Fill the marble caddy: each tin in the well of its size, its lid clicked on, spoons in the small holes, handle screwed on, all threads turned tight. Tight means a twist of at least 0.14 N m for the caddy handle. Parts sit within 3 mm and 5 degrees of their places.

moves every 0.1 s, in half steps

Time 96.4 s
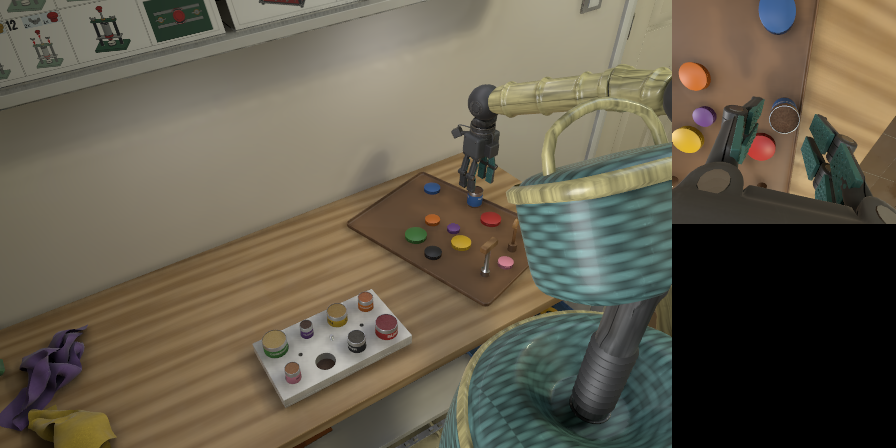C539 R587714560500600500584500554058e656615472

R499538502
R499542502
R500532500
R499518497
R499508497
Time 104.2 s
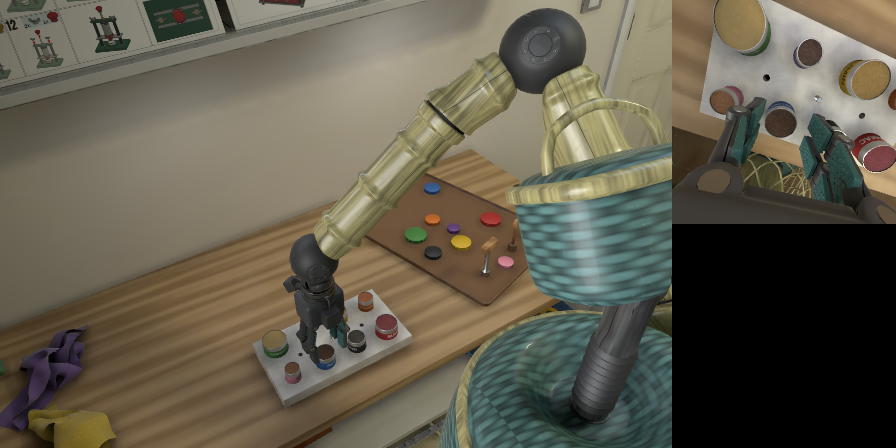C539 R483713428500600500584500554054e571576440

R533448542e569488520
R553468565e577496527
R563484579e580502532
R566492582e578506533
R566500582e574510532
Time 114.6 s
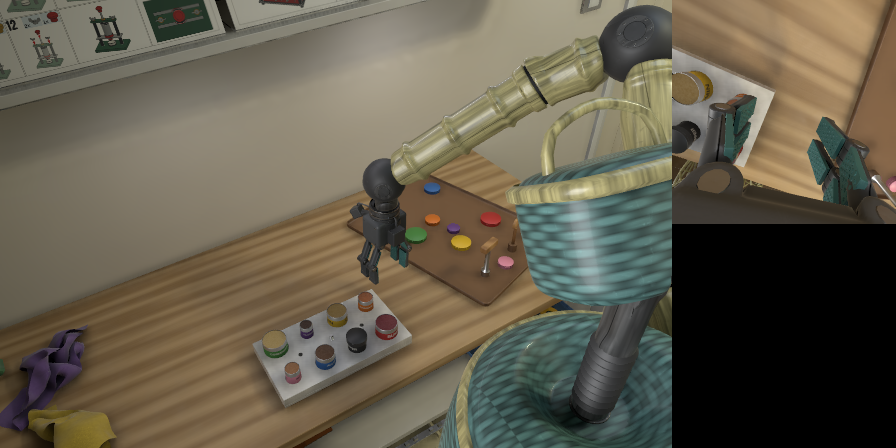C539 R518709478500600499581501558074e617584459

R543516596503496499500
R543518596
R543520596502496501500
R543522596e533542527
R543524596502498501500e529544528
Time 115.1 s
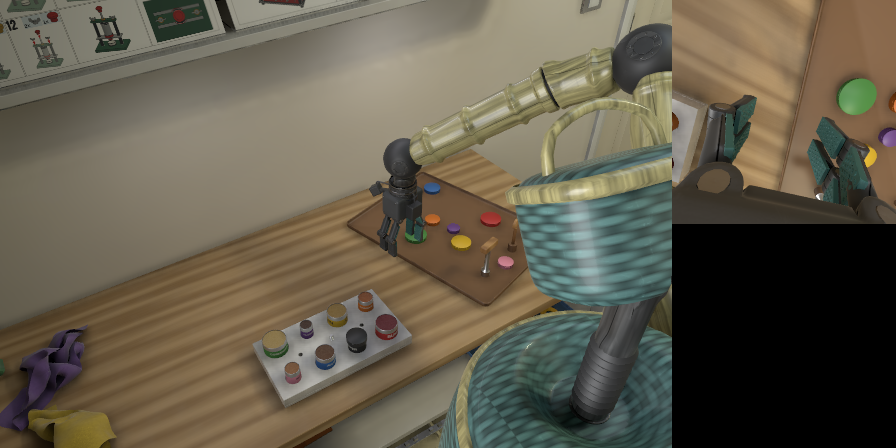C539 R531714504500600499579500561074e627595467

R541528593503498499500e521542526
R539530588501498498500
R533528580500498500500
R524526556502498501500
R515522532
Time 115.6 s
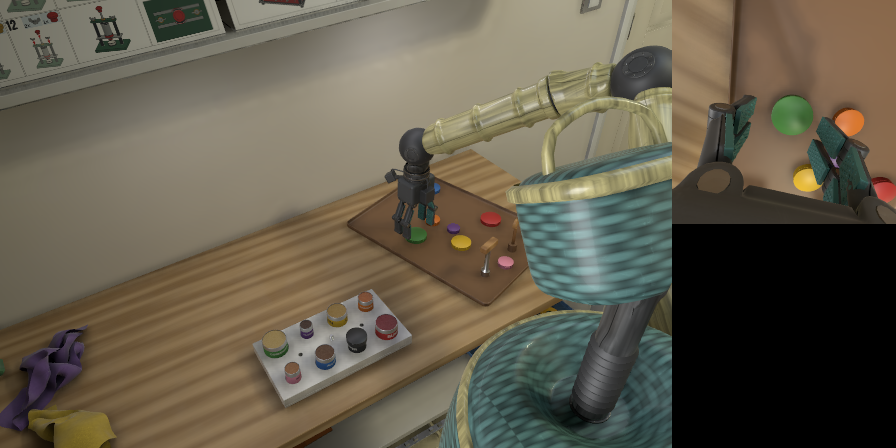C539 R541722527500600499578501563074e632606474

R504510514
hold
hold
R501500498
hold
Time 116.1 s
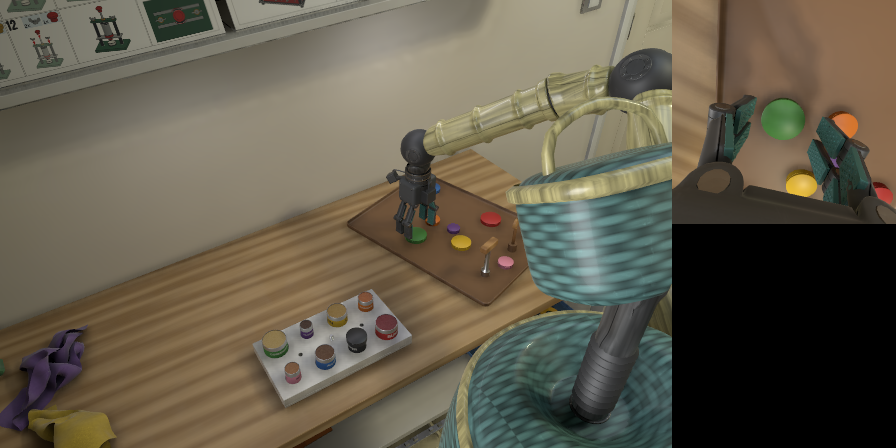C539 R542724528500600500578500563074e631607474

hold
R498516499
R498532499e495518509
R498534499e497520510
R500524500
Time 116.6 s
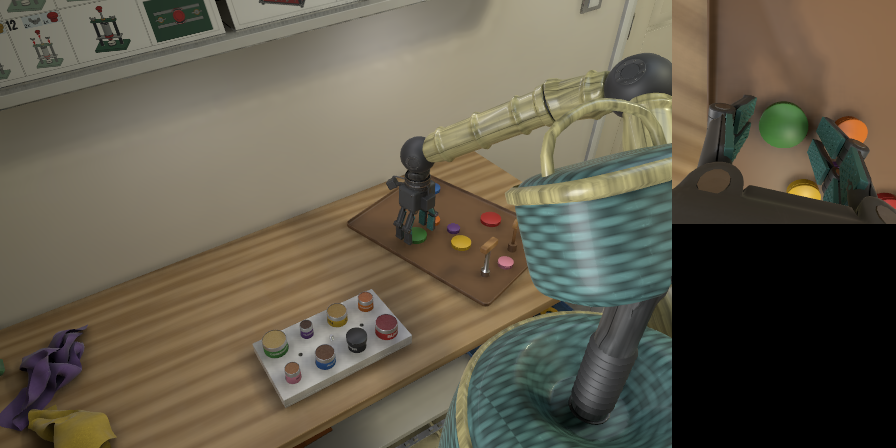C539 R542729528500600500578500563074e631610476

R501510498
hold
hold
R500500500500500500472
hold
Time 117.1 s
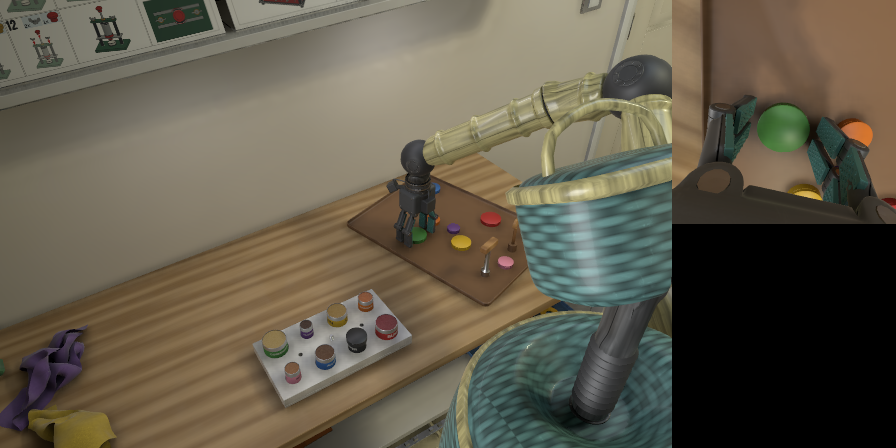C539 R542731528500600500578500563070e630611476

hold
hold
hold
hold
R498480499
R496460494
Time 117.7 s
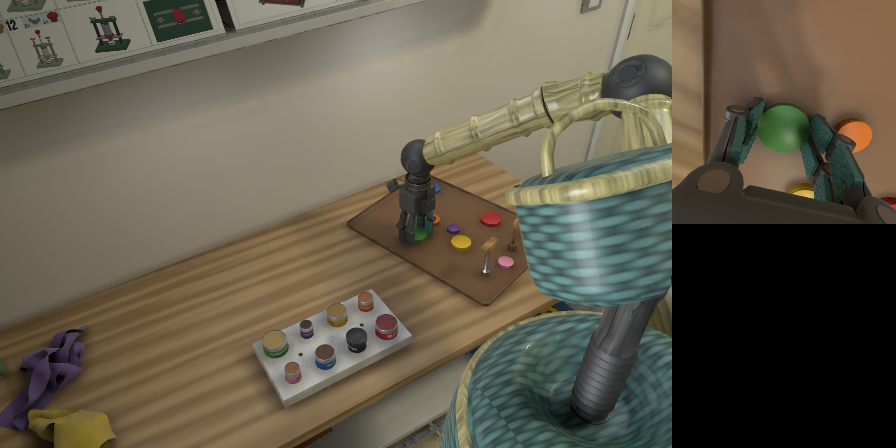C539 R542729528500600500578500563056e630610475

R480446477
R461444458e487466483
R443452442e474466483
R436462431e463466484
R432470425e455468483
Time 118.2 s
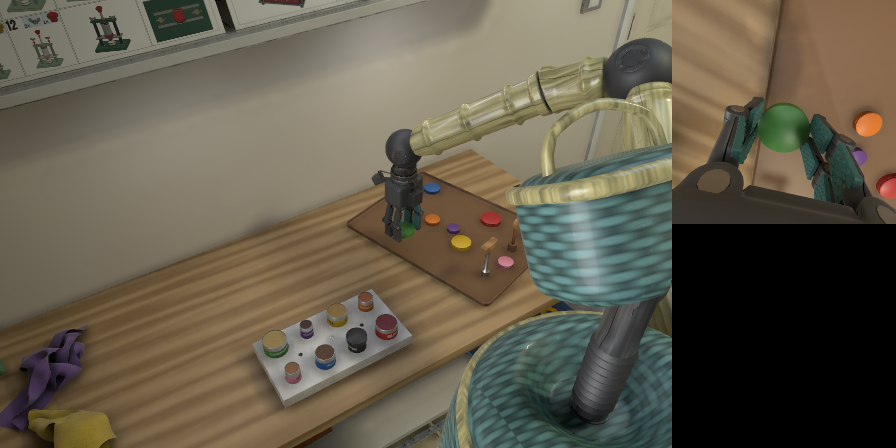C539 R530716516500600500578500563056e625600471

R430476423e450470484
R428482422e448476485
R428484424e446478485
R428488422e442480484
R428488422e440480483
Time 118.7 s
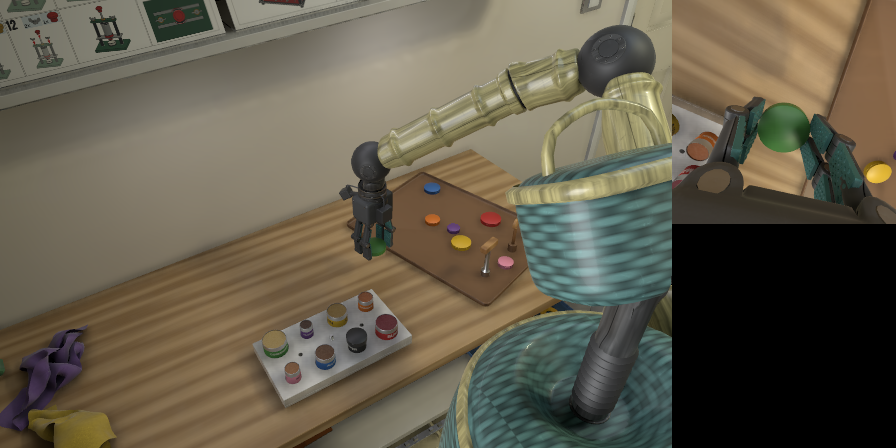C539 R510711495500600500578499563056e610593466

R428490422e438482482
R428492422e437484480
R430494423e435488479
R428494422e436490477
R428496422e432492476
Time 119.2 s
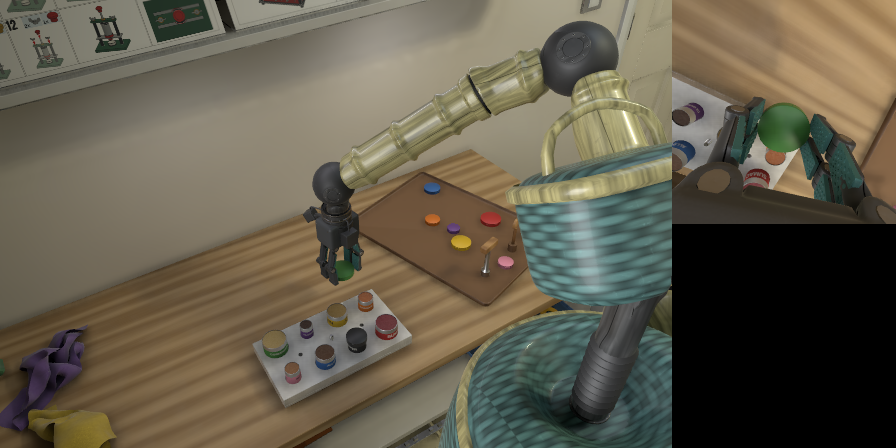C539 R490709474500600500578499563056e592588460

R428498422e431494474
R428500422e431496474
R428502422e429498473
R428502424e429500471
R430504425e430504469
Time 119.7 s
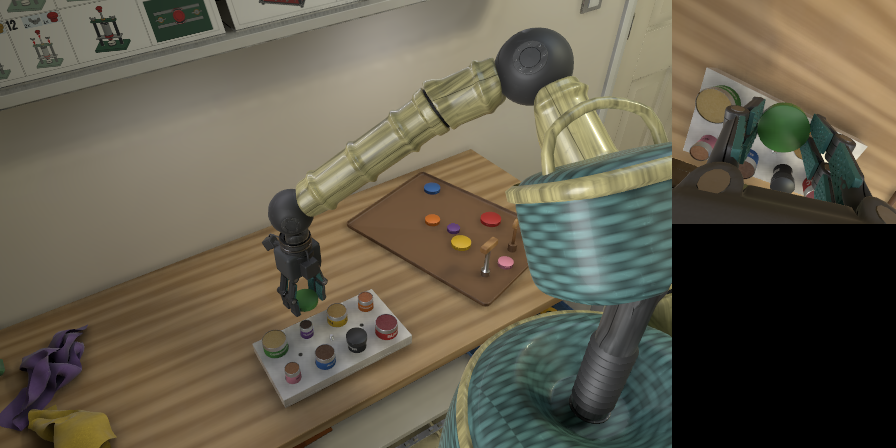C539 R470709452501600501578499563056e571587451

R433508426e433508468
R440512432e436508469
R455512452e452510478
R474514471
R489508488
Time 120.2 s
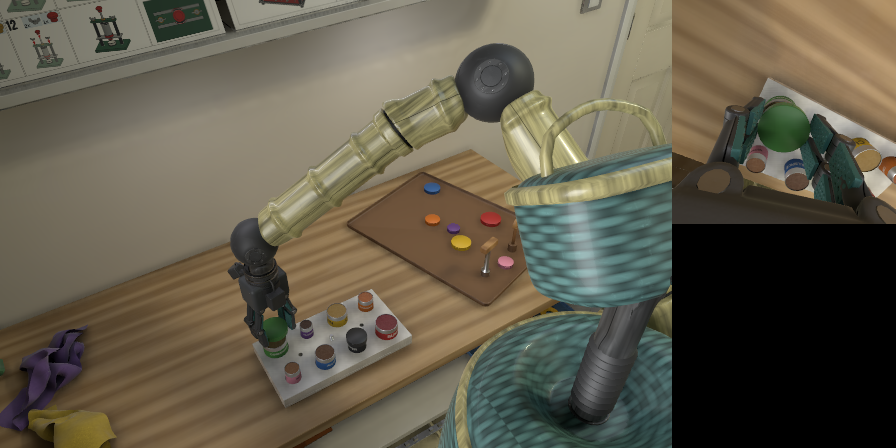C539 R456712437500600501578499563056e557589444

hold
hold
R502500501
hold
hold
R500508500
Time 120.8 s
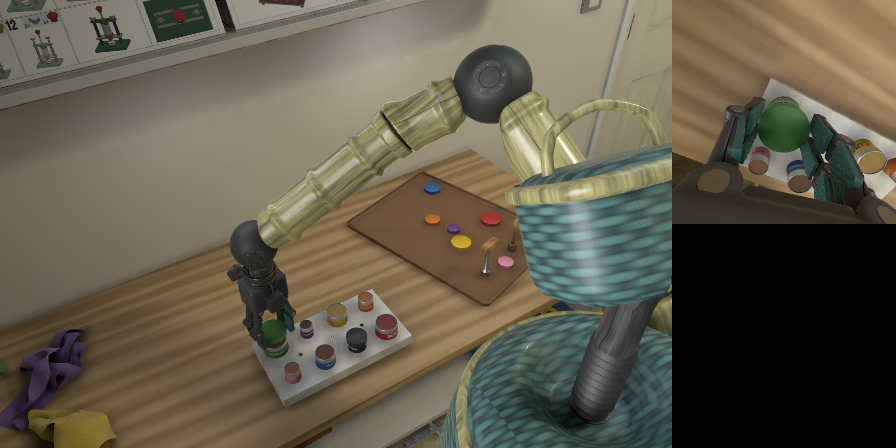C539 R456712437500600500578500563056e556589444

R501518498
R501522498
R500520500
R500520500
R501520498
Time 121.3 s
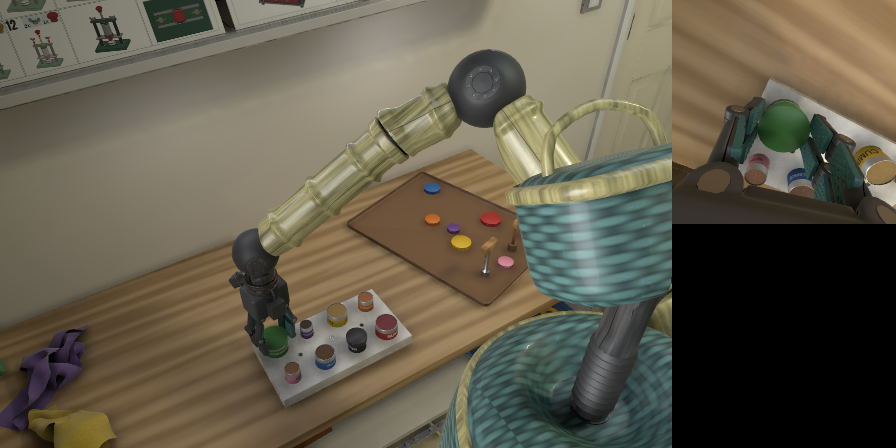C539 R456718436500600500578500563056e554591444

R501518498
R501518498
hold
hold
R500510500
R500504500498500499514
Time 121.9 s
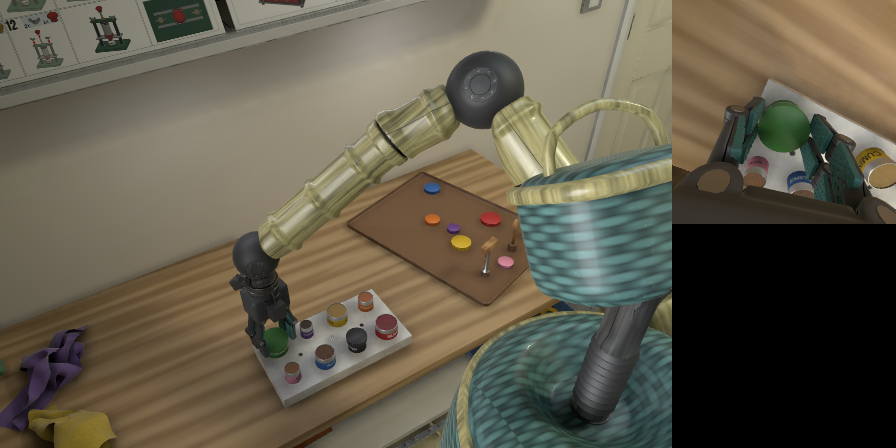C539 R456719436500600501578499563056e553591444

R501502498e504506508
Re502504507
R500498500
R498496499
R500480500
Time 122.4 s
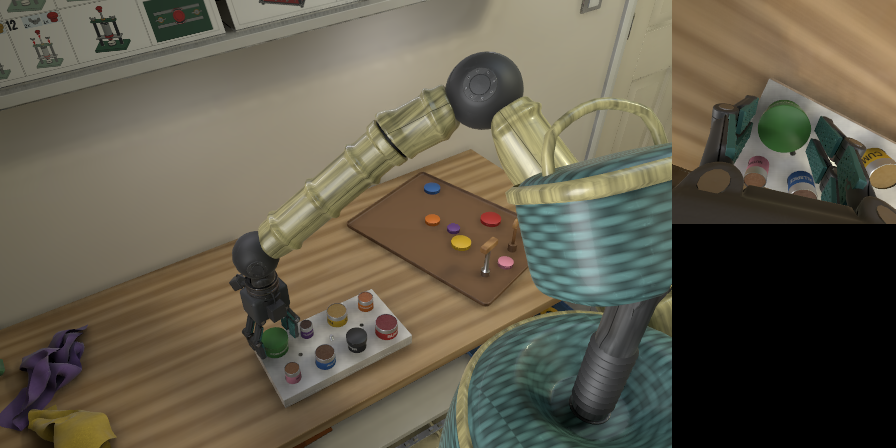C539 R456719436500600500578500563070e554592445

R503460503
R517448512500500500497
R536446526e553474511
R561460545500500500500e572476523
R580476557e583480529
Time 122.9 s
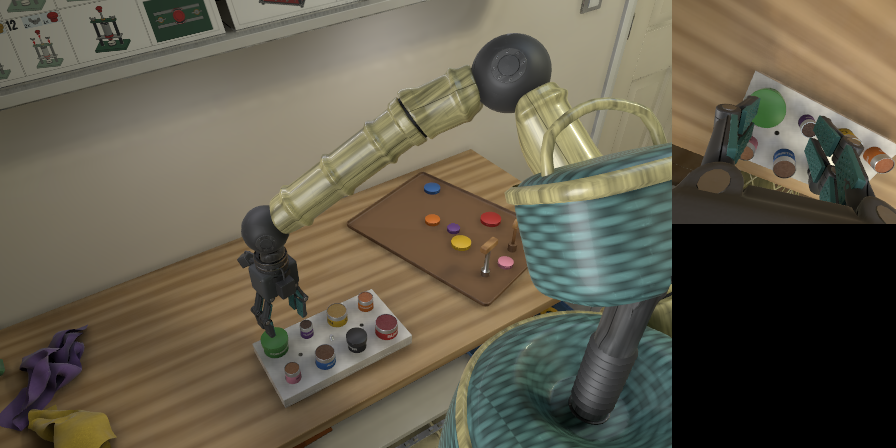C539 R464707442500600500578500563067e566585447

R587488562e587486530
R589494564e586492528
R588500566e584494527
R589502564e582498526
R589506564e581500524
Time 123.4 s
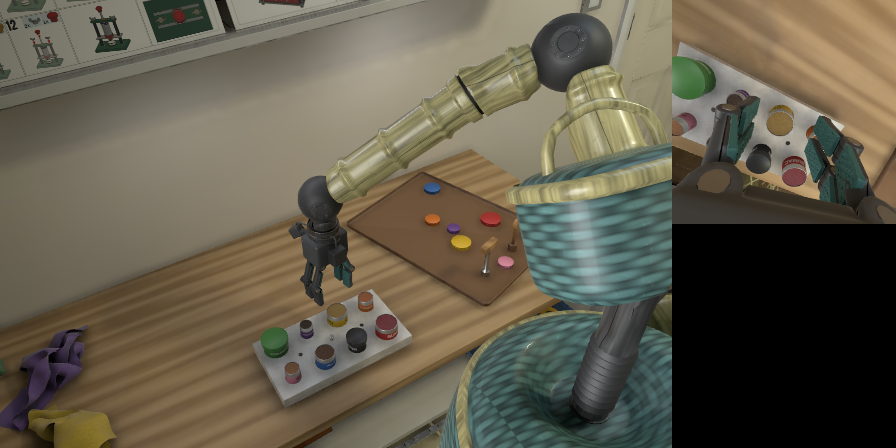C539 R488705460500600500578500563067e590583455

R587508564e580504519
R587508564e581506517
R587510564e579508517
R587512562e579510515
R587512564e577514514
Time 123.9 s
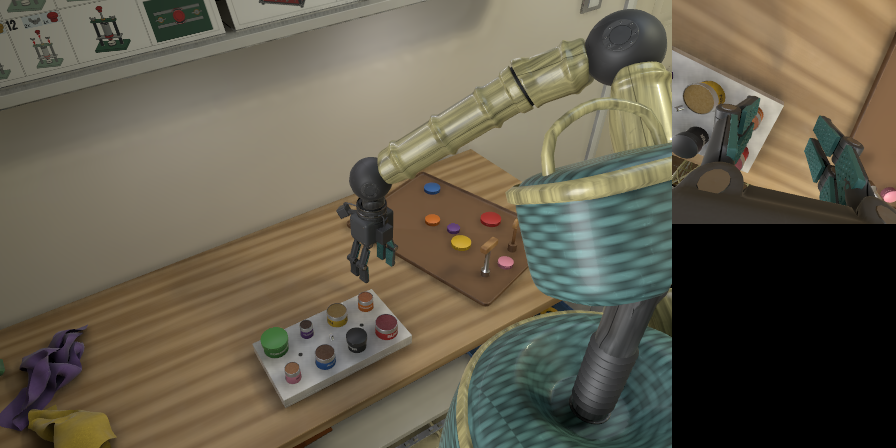C539 R513708477500600500578501563067e613585460

R587514564e576516512
R587516564e575516509
R587516564e573520509
R587516564e572520506
R587518562e570522504
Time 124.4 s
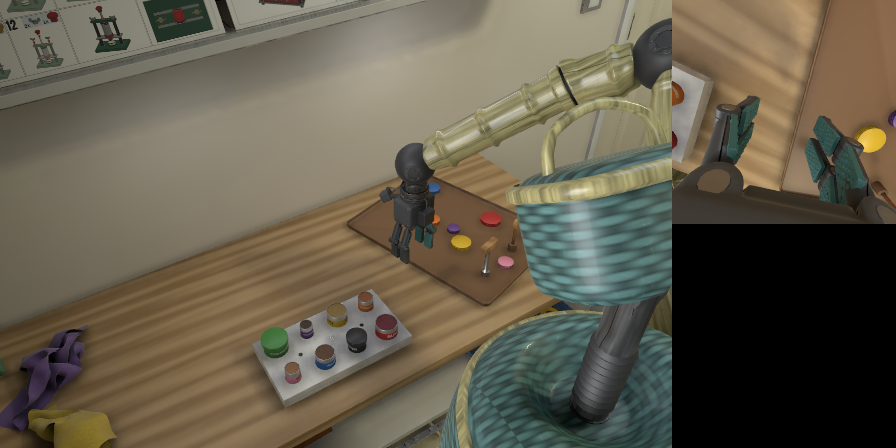C539 R537713495500600499578501563067e634591463

R587520562503500499500e568524503
R587522564e564526504
R585522563e560528503
R580526559e554530503
R573528553e546530502
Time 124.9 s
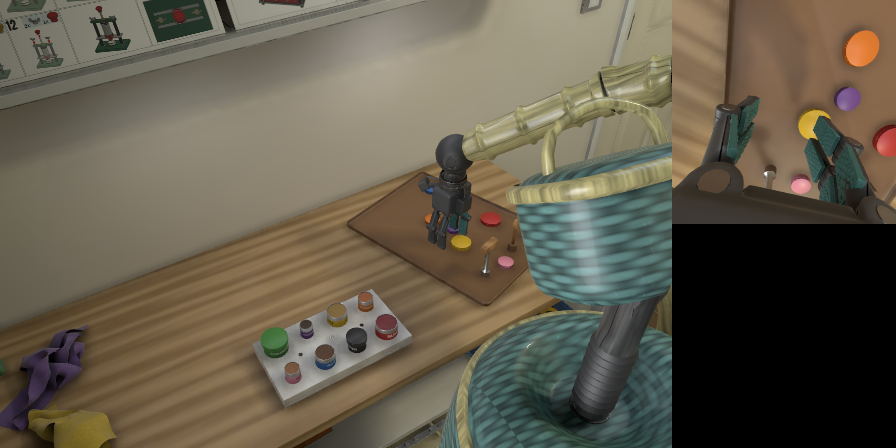C539 R561719512500600500578500563067e653599464

R552524540e530522503
R531518522
R511510510
hold
hold
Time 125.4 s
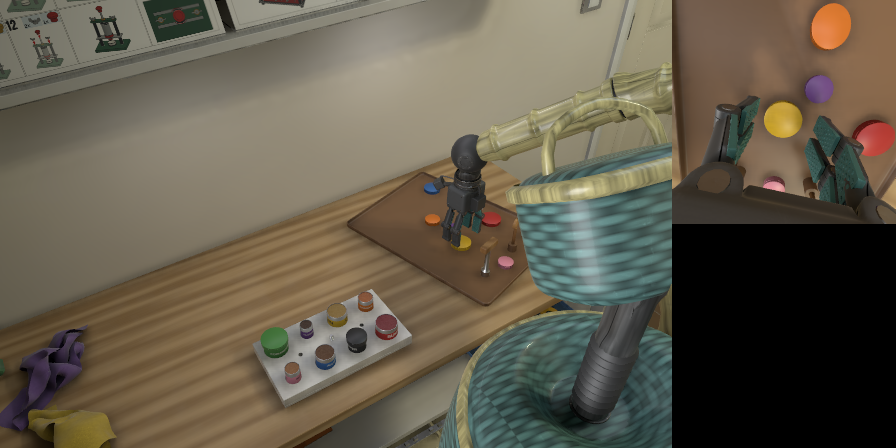C539 R570724518500600500578500563067e657603465

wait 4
R499498497
hold
hold
hold
R500516500
